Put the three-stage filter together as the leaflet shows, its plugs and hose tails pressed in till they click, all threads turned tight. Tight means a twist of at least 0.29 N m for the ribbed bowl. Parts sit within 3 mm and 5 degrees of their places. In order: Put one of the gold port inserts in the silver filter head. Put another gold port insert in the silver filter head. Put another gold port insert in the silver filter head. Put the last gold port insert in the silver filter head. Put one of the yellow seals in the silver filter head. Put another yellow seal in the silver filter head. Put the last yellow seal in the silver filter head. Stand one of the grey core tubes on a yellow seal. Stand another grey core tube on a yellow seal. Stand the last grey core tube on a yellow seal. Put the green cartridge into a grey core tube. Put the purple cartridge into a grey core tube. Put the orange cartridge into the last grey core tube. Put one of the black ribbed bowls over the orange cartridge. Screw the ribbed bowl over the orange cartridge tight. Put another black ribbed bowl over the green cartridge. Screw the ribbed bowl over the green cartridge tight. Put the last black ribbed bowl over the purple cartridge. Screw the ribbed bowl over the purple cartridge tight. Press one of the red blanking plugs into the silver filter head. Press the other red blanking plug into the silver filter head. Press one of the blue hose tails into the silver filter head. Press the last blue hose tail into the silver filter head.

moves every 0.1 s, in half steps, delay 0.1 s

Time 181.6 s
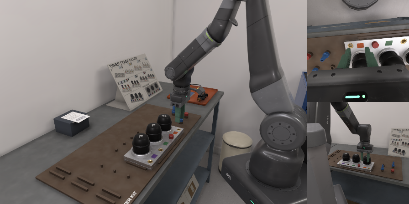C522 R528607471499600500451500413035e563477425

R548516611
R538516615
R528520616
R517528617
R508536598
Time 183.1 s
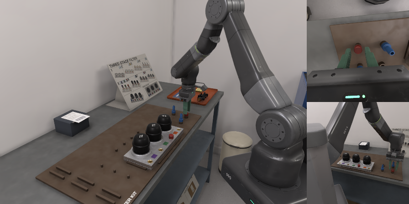C522 R541623518500600500451500413035e559495459

R501506498
R501500498
R501500498500500500476
hold
hold
hold
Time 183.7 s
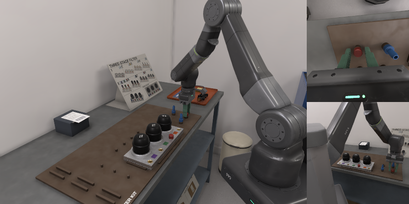C522 R541626518500600500451500413035e558496461

hold
hold
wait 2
R499472498
R498444491
R496426463
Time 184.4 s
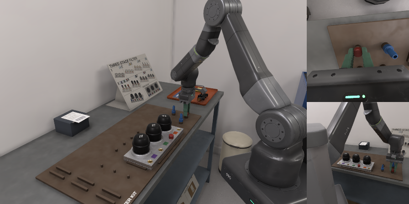C522 R541624518500600500451500413021e559495459

R492424431
R485446404
R479474388
R472492384
R466500384
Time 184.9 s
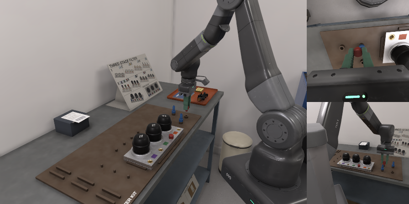C522 R538608498500600500451500413021e563482440

R462506385
R457506386
R450506388
R445506391
R440506396
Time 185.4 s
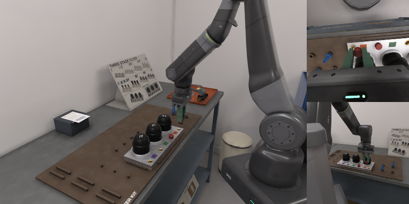C522 R527609467500600501451501413021e561477423

R435506399
R430512401
R432522410
R448534435
R469540464
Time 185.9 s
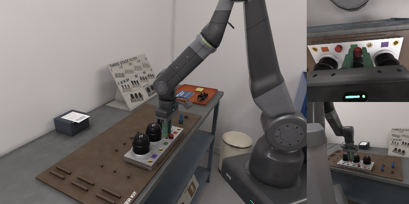C522 R509612441501600501451501413021e553478411

R486528484
hold
hold
hold
hold
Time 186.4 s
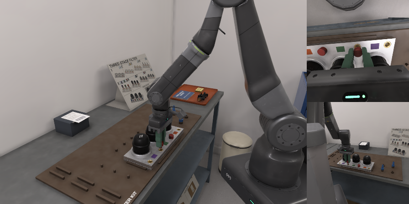C522 R504618436500600500451500413021e546481410

hold
R502500501
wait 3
R502504499
R502510499
R502512501
R502512501
